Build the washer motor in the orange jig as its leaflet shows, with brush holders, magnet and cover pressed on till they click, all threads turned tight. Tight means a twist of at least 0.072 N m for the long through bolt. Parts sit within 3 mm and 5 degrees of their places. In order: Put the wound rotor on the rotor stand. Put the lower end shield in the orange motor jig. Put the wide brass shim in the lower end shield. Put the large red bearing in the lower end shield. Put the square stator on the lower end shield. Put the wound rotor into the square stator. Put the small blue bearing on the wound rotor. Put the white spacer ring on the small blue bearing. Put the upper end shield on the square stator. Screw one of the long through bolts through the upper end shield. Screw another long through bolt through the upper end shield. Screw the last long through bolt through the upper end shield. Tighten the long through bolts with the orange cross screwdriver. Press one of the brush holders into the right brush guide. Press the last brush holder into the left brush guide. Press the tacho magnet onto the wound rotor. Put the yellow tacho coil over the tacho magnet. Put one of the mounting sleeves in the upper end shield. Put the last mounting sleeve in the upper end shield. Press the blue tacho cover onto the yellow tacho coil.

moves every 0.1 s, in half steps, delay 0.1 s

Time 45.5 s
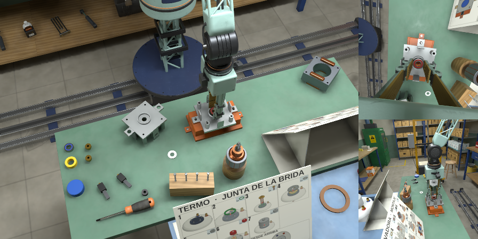C557 R531797455500600500530500405041e515613517

hold
R500502500
hold
R500490500
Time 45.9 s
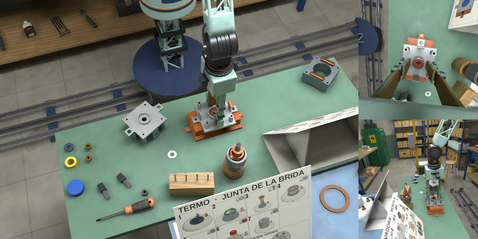C557 R531798455500600500530500405059e515614517

R500476500
R502456502
R506440503
R521436509500498500500
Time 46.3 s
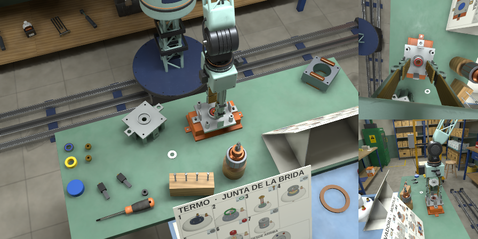C557 R531791455500600499530499405059e515610520

R543444519500492500500
R568460532500488502500
R590476541502486502500
R600488546502484502500
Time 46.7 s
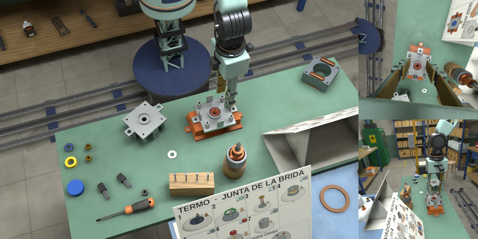C557 R544781461500600499537499407059e522602530

R602498546502484500500
R602502546502484498500
R603504548502484498500
R605506548502482498500
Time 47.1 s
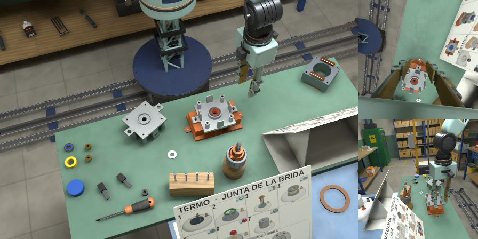C557 R562780470499600499546499411059e532601534

R604506546502482498500
R602506546502484498500
R603506548502484498500
R603506548502484498500
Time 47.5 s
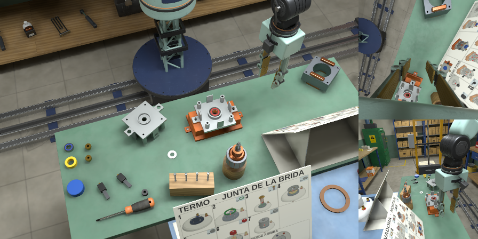C557 R583782480499600499556500417059e546602540

R602506546501484496500
R602506546501484496500
R603506548501484496500
R605506548502484498500
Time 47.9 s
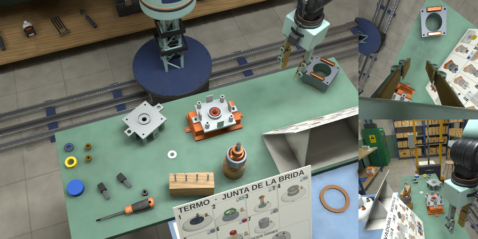C557 R604783490499600499566500425059e559605546

R604506546502482498500
R600506544502482498500
R596508545500484496500
R586504540500488496500
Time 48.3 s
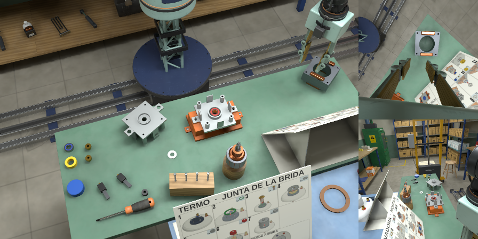C557 R625784499498600500574501433059e572609553

R573504533500490496500
R553504524502492498500
R536502516502494498500
R519502508
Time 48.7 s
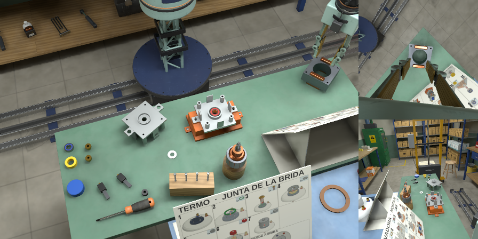C557 R640785506498600500579501439059e581613559

hold
R502500500
hold
R500498500500498498500
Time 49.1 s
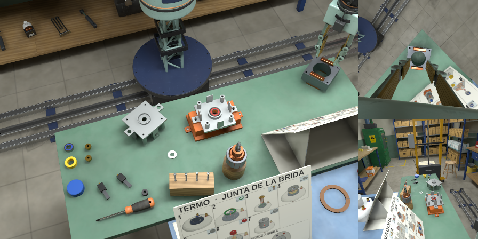C557 R641785507499600500579501439059e582613559

hold
hold
hold
R500510500500500500540
R500518500500500500540
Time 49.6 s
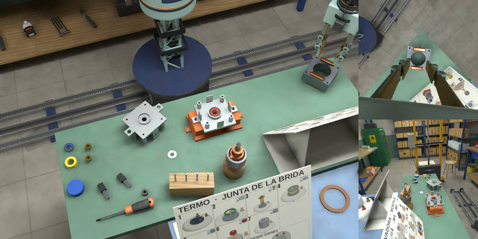C557 R641785507500600500580500440059e581613559

R500524500500500500540
R500524500500500500540
R500522500500500500540
R500524500500502500535
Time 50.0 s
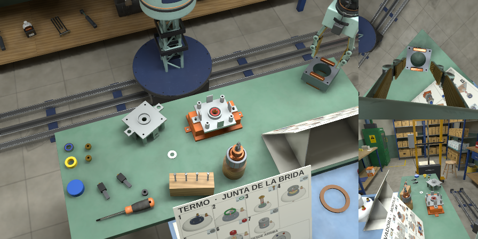C557 R641789507500600500580500440097e583615557

R500522500
R500522500
R500524500
R500526500
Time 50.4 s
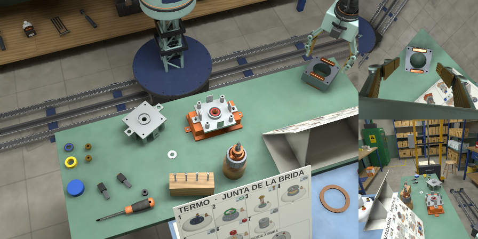C557 R641794507500600500579500439132e584618556

R500536500
R500548500
R500558500
R500556500
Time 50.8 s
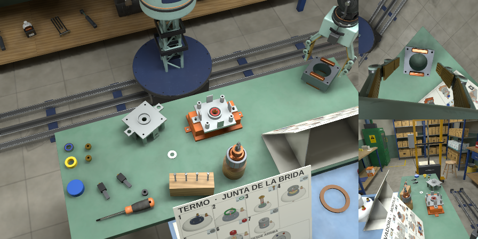C557 R641802507500600500579500439132e588625553

R500544500
R500528500
R498512500
R500504500
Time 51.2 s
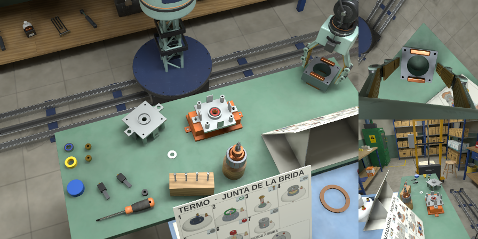C557 R641810507499600500579500439132e590629551

hold
hold
R500500500500500500466
hold
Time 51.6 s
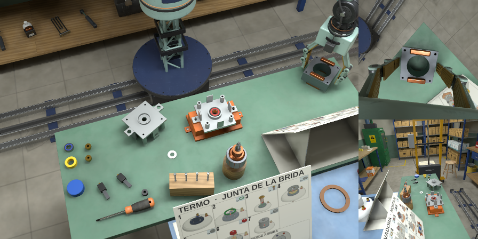C557 R641811507500600500579500439132e590629551

hold
hold
hold
hold
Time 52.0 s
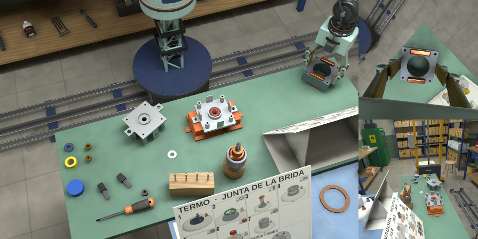C557 R641811507500600500579500439110e590629551

R500498500
R500484500
R498466498500498500500
R485438492500496500500
R468420484500492500500
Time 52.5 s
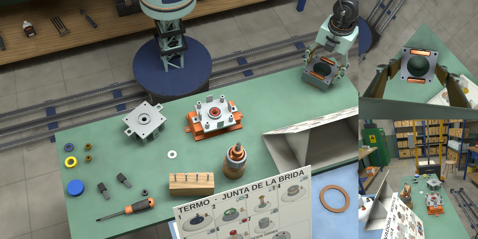C557 R640808507500600500580500440109e589628552

R440412473502486500500
R417424462502480500500
R404440455500478500500
R400456454500478500500
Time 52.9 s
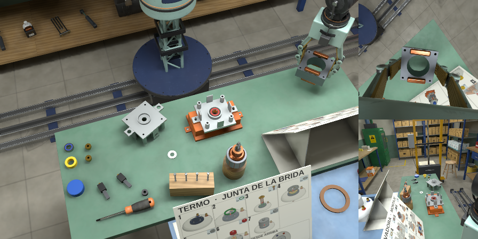C557 R625793499501600500588499452109e575614550

R400464454500476502500
R397466452500476504500
R395468452500476504500
R395468452500476502500
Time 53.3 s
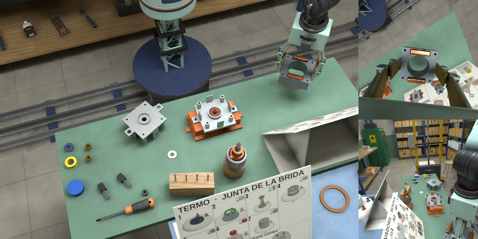C557 R604789489501600500595499468109e561608544

R396466454500476502500
R398468454498476502500
R397470452498476502500
R398468454498476502500
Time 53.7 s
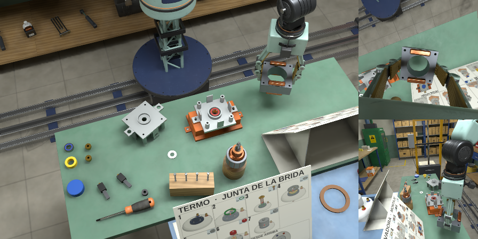C557 R583784479501600500599499486109e547604539

R395466452500476502500
R396466454500476502500
R397468452498478502500
R399470452498478502500
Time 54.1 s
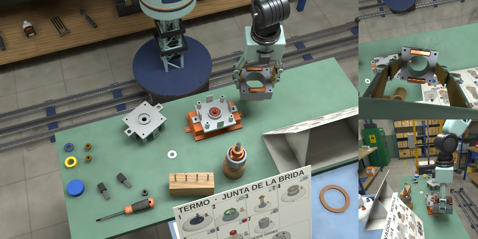C557 R564780471501600501600499502109e536602535

R398470454498476502500
R397474452498476502500
R404482455498478502500
R413490460498480502500
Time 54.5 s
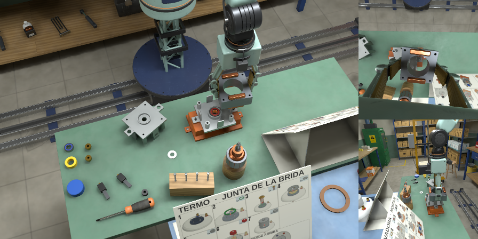C557 R543777461501600501598499520109e522600531

R434506470498484502500
R457518481498490502500
R481522492
R496518499
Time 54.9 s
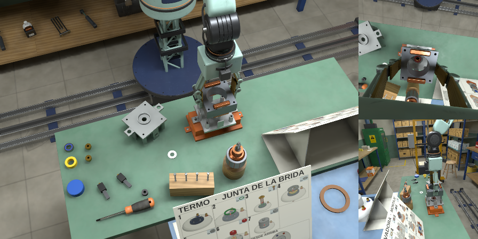C557 R531782455501600501595499530109e513604525

R502504502
R502492502498500500500
hold
hold
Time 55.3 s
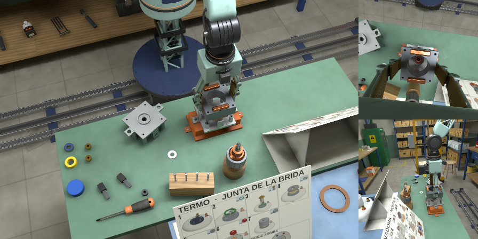C557 R531784455500600500595500530109e514605524

hold
hold
R502490500
R500496502
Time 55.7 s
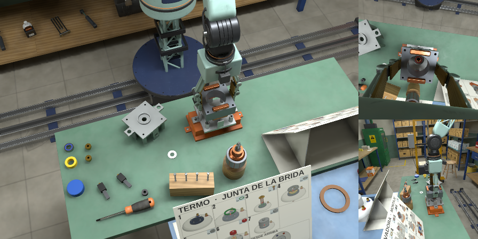C557 R531784455500600500595500530109e514605524

R500498502
R500500502
R500498500
R500500500
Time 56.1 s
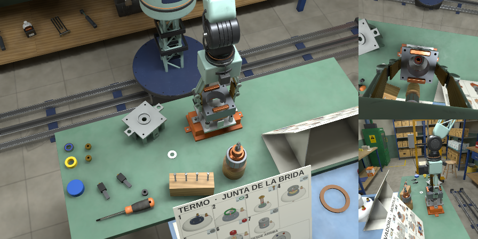C557 R531786455500600500595500530109e514606523

R500498502
R500498502
R500498502
R498500500
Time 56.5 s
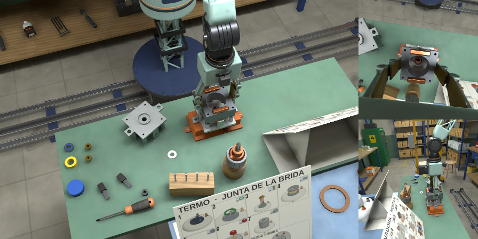C557 R531788455500600500595500530109e514607522

R498498500
R500498500
R500498500
R500500500
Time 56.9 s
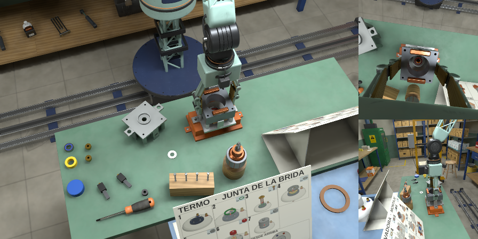C557 R531790455500600500595500530109e515609521

R500496500
R500488502
hold
hold
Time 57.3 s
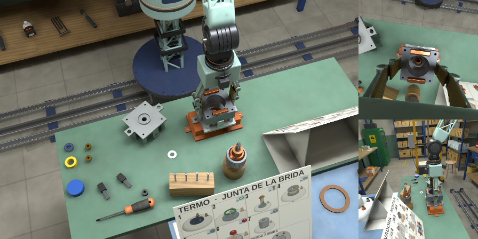C557 R531791455500600500595500530110e514609521

hold
R500488500
hold
R500498500500500500516
hold
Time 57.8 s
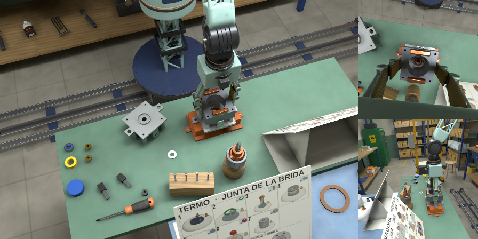C557 R531791455500600500595500530109e515609521

hold
hold
R498500502
R500486500
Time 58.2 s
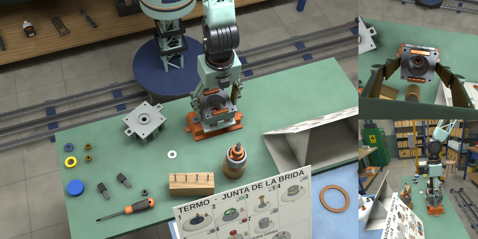C557 R531790455500600500595500530126e515609521

R500466500
R500442500
R500428498
R506420483
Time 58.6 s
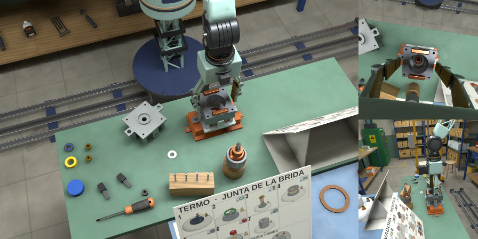C557 R531784455500600499595500530126e514605524

R512420464
R519430439
R524440420
R529454406
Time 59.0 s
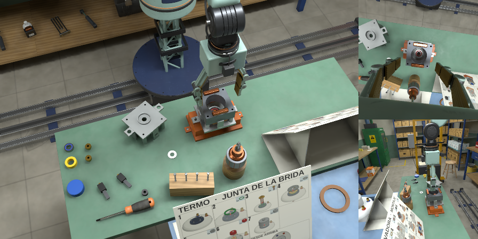C557 R533768448500600499595500530126e513599529

R530460402
R530464400
R530468400
R528472404
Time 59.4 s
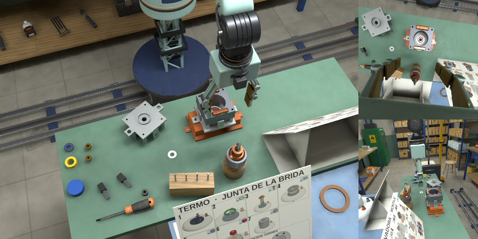C557 R539758429500600501595500530126e515607523

R525472408
R521478425
R517484439
R513490458
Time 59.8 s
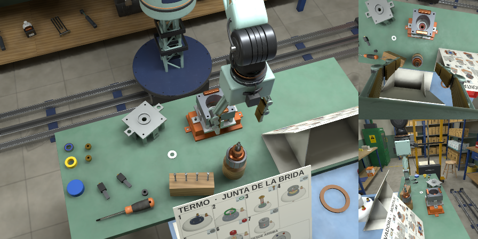C557 R545752411500600501595500530126e518619514

R509494473
R504498487
hold
hold
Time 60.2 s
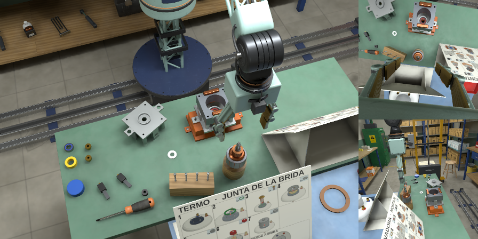C557 R547750405500600501595500530126e519623511

hold
R500510498500500500460
R500520498500500500460
R498526500500500500460
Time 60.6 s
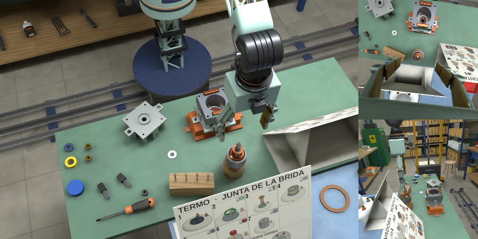C557 R547751405500600500595500530126e519624511

R498524502500500500460
R500522500498500500460
R500526498498500500460
R500526500
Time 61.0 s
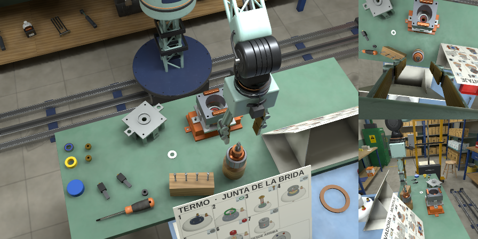C557 R546756405500600500595500530086e519625510

R498526500
R500530500
R500538500
R500552500
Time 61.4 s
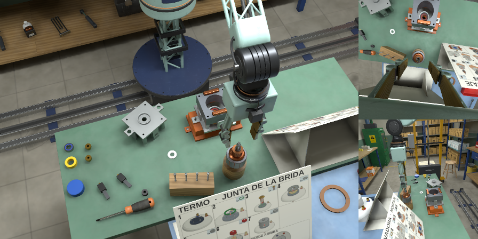C557 R546762405500600500595500530064e519628508

R500566500
R500570500
R500564500
R500548500
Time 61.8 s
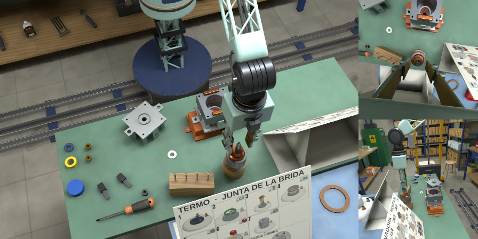C557 R546776405500600500595500530056e520635505

R500532500
hold
R500504500
hold
